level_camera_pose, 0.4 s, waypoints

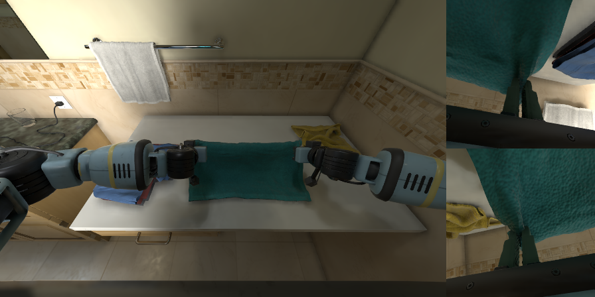R 296 425 408, -1 60 80, -100 -1 -1, 6. L -111 425 412, -1 59 81, -100 -1 0, 6. Base. Head 0 46. Camera 1331, 0 72 70, 100 0 0
R574606352499560580400499499006 L472606353499559581400499500006 B500500500 E500500

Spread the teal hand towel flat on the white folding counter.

R573595349500557582400500500007 L473596350499556583400499499000
